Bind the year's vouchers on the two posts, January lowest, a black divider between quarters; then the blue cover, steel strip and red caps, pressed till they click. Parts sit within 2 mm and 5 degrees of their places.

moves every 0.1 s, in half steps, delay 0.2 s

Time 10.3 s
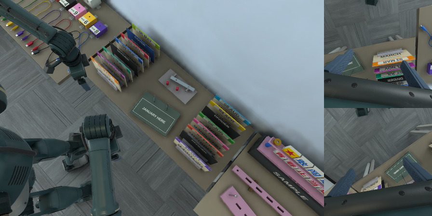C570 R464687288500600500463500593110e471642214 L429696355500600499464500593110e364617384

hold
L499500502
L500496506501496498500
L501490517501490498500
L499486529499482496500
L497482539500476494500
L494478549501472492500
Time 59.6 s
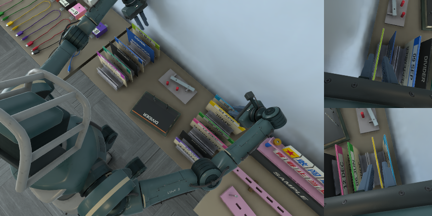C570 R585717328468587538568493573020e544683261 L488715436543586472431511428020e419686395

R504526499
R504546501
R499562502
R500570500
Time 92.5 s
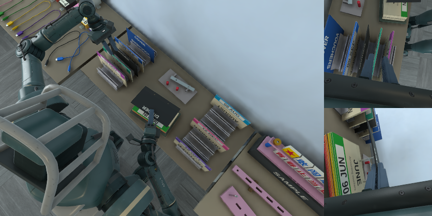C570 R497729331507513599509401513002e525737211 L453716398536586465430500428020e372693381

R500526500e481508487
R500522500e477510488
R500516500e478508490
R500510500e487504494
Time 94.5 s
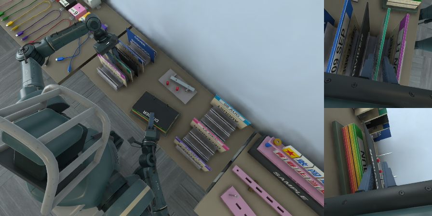C570 R497743331507513599509401513020e512741204 L453737398536587465430500428020e370699379

hold
hold
hold
hold
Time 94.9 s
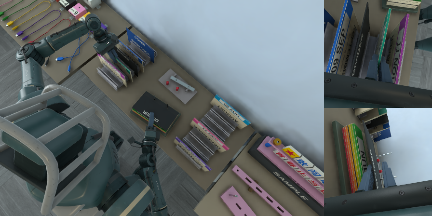C570 R497743331507513599509401513020e512741204 L453737398536587465430500428005e370699379

R493500489
R484500478500498500500
R476500465500494500500
R472500459500492500500 L500496500
R476500471497494501500e501484473 L500480500
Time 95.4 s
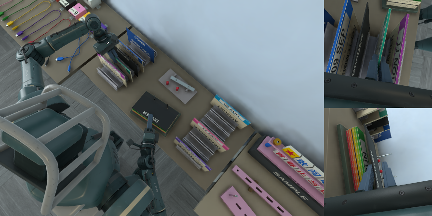C570 R495743328505513599509401513020e511741202 L453737398536587465430500428005e370699379

R485498489495498503500e512492496 L500458500
R495484503489502509500e533496520 L500430500
R498472512482504515500e551498542 L500406500
R504466520477504520500e560502567 L502394501
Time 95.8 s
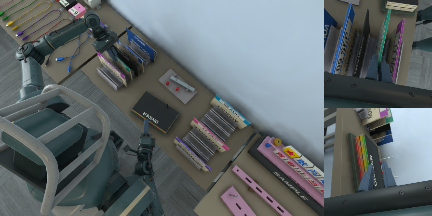C570 R490743323502516599510402516020e511738197 L453731398535587465430499428005e370697379

R511466529471506522500e556506584 L508398496
R517462537469506523500 L521420482503500497500
R523456544469504523500 L535444465507500492500
R533454545469504523500 L550474445516498484500
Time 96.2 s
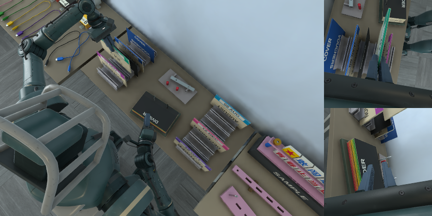C570 R492735328502535594525409533020e522738210 L454709398536587466431500428005e374693382

R545454541469504523500 L563494431524496479500
R566464535471504524500 L567504421527496475500
R590476528471506524500e554448548 L570508418529498476500
R601486519471506524500e552446526 L572510419530498474500
